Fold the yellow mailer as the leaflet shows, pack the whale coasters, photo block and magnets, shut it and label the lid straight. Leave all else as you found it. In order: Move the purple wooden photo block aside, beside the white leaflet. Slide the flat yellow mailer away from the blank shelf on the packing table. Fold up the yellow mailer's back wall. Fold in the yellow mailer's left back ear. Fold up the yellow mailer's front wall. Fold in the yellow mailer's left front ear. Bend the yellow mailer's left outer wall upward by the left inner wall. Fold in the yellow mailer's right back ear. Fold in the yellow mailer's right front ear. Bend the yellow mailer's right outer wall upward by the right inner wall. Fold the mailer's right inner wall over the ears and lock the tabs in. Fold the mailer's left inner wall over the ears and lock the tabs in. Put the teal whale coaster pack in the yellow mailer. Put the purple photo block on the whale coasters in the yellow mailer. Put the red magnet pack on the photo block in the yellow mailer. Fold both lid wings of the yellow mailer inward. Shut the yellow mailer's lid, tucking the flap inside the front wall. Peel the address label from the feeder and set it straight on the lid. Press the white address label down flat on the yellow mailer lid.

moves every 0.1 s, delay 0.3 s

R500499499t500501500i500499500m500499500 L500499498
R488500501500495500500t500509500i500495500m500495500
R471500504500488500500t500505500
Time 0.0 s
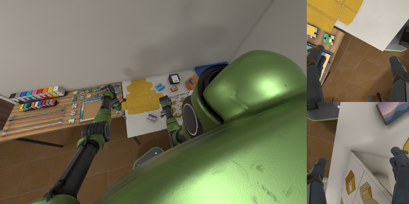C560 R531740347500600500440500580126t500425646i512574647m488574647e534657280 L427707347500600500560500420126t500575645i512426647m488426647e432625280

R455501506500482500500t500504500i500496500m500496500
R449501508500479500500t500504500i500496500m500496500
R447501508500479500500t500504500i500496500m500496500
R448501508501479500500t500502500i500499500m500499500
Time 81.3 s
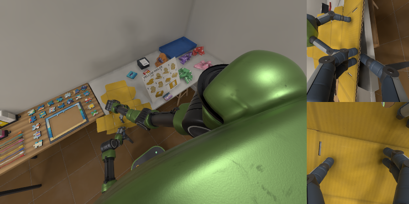C560 R440728341513596477419497441100t500441645i512558647m488558647e488640304 L434724313508550586518585450002t500512646i512492647m488492647e452656195

Lt500478488i500516492m500516492
Li500516492
hold
R502500499
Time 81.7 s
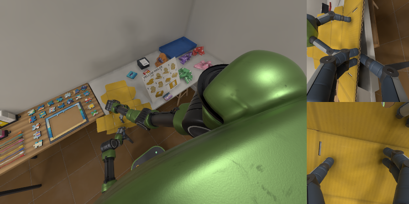C560 R440728341513596477419497441100t500441646i512558647m488558647e488640304 L434724313508550586518585450000t500509644i512494646m488494646e452656195

R501498499t500500499
R499495498 L502499498
R496495496500500499500 L505499496500498500500
R494497495m500501500 L509500492500496500500
R494499494500499498500 L514500487500493500500
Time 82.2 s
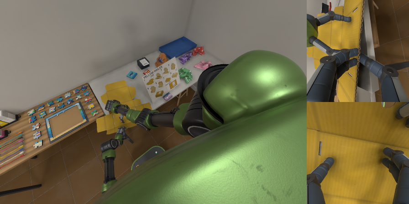C560 R440727340513596477419497441099t500441646i512558647m488557647e488640303 L434724313508550586518585450000t500508644i512494646m488494646e452656195

R494500494m500502499 L518499484500492500500
R496500496 L522500481500490500500
L523499481501490500500
L524500481501490500500
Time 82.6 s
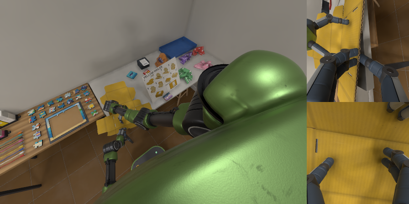C560 R438727339515596477420499441099t500441645i512558647m488557647e486639303 L437724310503550587521584451000t500508644i512494646m488494646e452655191

L523499482500490500500
L521500483500490500500
L518499486500491499500
L512500491
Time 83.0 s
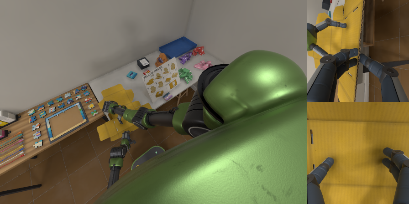C560 R437727338516596477420499440100t500441645i512558647m488558646e484638304 L445724304492549587527585454000t500508644i512494646m488494646e448653183

hold
hold
hold
R501504499500501500500 Lt500485493i500512494m500512494
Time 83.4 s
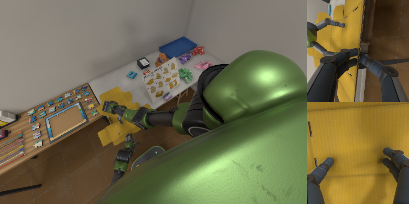C560 R437727338516596477420499440100t500441645i512558647m488558646e484638304 L450724299484549585532585457000t500508644i512494646m488494646e442652179

R501508499 Lt500495498i500504498m500504498
R501512500500502500500 Lt500501500i500499500m500499500
R502514500 L501499499500501501500t500502500i500498500m500498500
R503514500m500500502 L501497501498506503500t500503500i500497500m500497500
Rt500500501 L500496502497512506500t500504500i500496500m500496500
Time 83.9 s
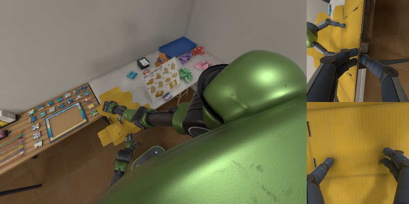C560 R437728338515596477419499441100t500441645i512558647m488558646e483637304 L450724299484549585532585457000t500509644i512494646m488494646e441652179

L500494505496516508500t500511500i500489500m500489500
Rm500501503 L500494505496518509500t500512500
L500493505495518509500t500508501i500492501m500492501
Rm500501503 L500493505495518509500t500501501
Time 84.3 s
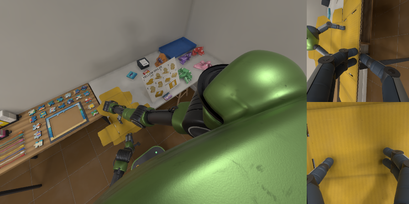C559 R436728340514596477419497441100t500441645i512558647m488558645e481636307 L450723301488550586526585454005t500513645i512491646m488491646e441652181

L498490507496515507500
R503514499 L496488509497511505500t500498500i500499500m500499500
L492485513498506503500t500498499
L490484516498503502500
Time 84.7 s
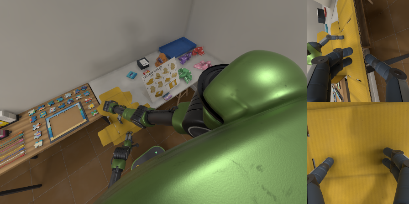C559 R436728340514596477419497441100t500441645i512558647m488558646e481636307 L450721301501554584505584446025t500523646i512481646m488481647e443652182

R503514499501501497500 L488485519497501501500t500497499
Rt500501501m500502502 L487488521496500500500t500496499
L486491523495499500500t500495499
L485494524495499500500
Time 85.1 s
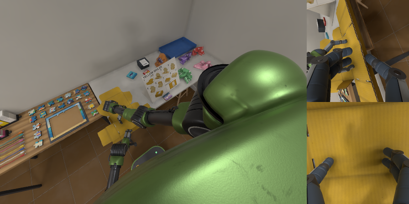C559 R436728340513596476419497442100t500441645i512558647m488557646e482636307 L449716304507557582495582444026t500523646i512480647m488480647e445653185

L484498525495500500500t500494499
L485501524496500500500
Rm500503502 L489502518t500494498
Lt500494498
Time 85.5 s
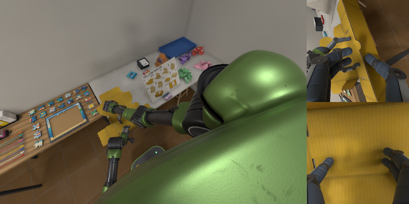C559 R435728340513596476419497442100t500441646i512558647m488557647e481636307 L444712311507561579495579439026t500523646i512480647m488480647e446655193

hold
R503515499
Rm500503501
Rt500501500 Lt500498500
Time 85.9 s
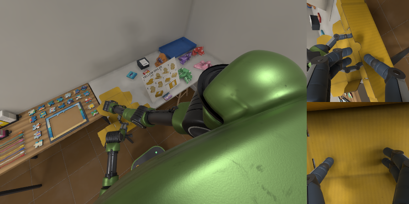C560 R435728340513596476419497442100t500441646i512558647m488557647e481636307 L441712316507564576495577436023t500520645i512480647m488480647e446657200

Rm500504501 L497502505499500500500t500499500
L492507512497500501500
L487513519495499501500t500500501
L486518521495499501500
Rm500504501 L487520519495499500500t500501501
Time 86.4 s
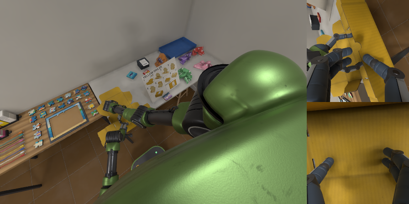C559 R435728340513596476419496442100t500441645i512558647m488558647e481636307 L440712317507565576494576436021t500519645i512480647m488480647e446657201

Rm500504500 L489521516495500500500t500502501
L490521514496500500500t500504501
L492518513t500508503
L494513511t500511504
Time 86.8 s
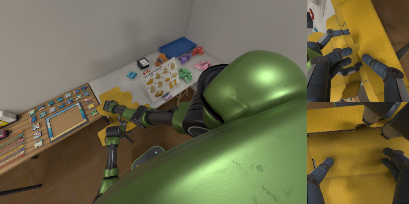C559 R435728340513596477419497442100t500441645i512558647m488558647e481636307 L437717322506569572494572431018t500516644i512480647m488480647e445657209

Lt500515507
Lt500518507
Lt500520508
Lt500523508
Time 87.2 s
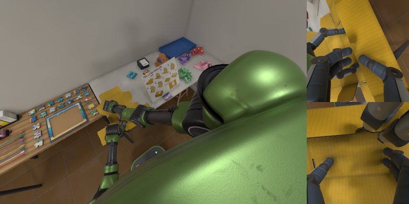C559 R435728341513597478419497442100t500441645i512558647m488558646e480635308 L435720323506572570494570429013t500510640i512480647m488480647e445658214

Rt500500501 Lt500524509
Rm500504501 Lt500526509
Lt500528509
Lt500529508
Lt500529507
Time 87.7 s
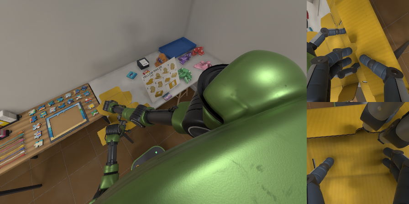C559 R434728342513597478419497442100t500441645i512558647m488558646e480635308 L435720323506571570494570429014t500512641i512480647m488480647e445658214

Lt500529507
Lt500530506
Lt500531506
Lt500532506
Lt500532506
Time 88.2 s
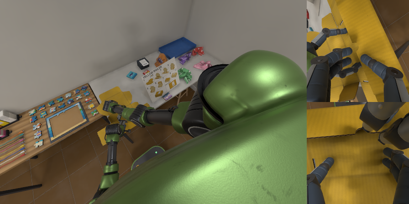C559 R434728342513597478419498442100t500441646i512558647m488558646e479635309 L435719324506571570494570429017t500514643i512480647m488480647e444658214

Lt500532506
Rt500499500 Lt500533505
hold
Lt500534505
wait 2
Lt500534505
hold
Rt500499500
Rm500504502 L496515506
Rt500499499 L499506501502500500500
L503496495504500500500
L508491485506500500500
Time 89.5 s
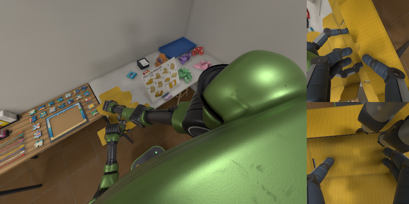C559 R434728342513597478419497442100t500441646i512558647m488558646e479635309 L435718324506571570494570429020t500517643i512480647m488480647e444658214

Rt500498500m500504501 L513488478508500499500
L517490473508500499500t500510500
L519493471508500499500t500498500
L519501470508500499500t500482499
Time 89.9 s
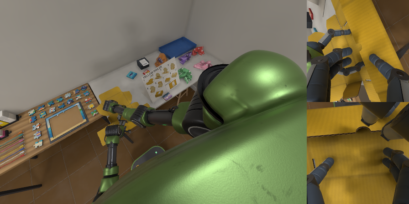C560 R435728340512596476419496442100t500442645i512558647m488558647e481636307 L437715321506569572494573431041t500538648i512480647m488480647e446657208

L518506472507500499500t500476498
Rm500505500 L512507481505500499500t500478497
Rt500499501
hold
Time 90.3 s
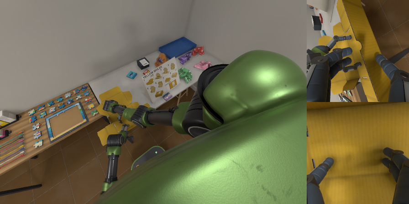C560 R435728340512596476419496442100t500441645i512558647m488558647e482636307 L444712311506561579495579439046t500543648i512480647m488480647e446655193

hold
Rt500499501
hold
hold
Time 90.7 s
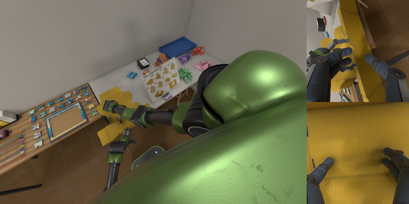C560 R435728340513596477419497442100t500441645i512558647m488558647e481636307 L448713306506558582495582443025t500522646i512480647m488480647e446654186

L498502502
Rm500506501 L497503503
hold
Rt500499500 L498502503
hold
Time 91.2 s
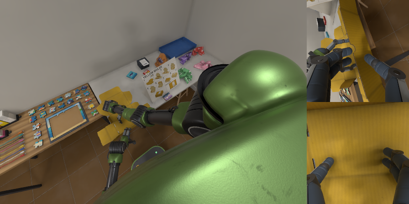C560 R435728340513596477419497442100t500441646i512558647m488558646e481636307 L447714306507558581495582443024t500522646i512480647m488480647e446654186

Rm500506500
hold
L499502501500501500500t500503500i500496500m500496500
L494501497500507500500t500511500i500488500m500488500
L488500491500514500500t500519500i500480500m500480500
Rm500506501 L483499487501519500500t500524500i500475500m500475500
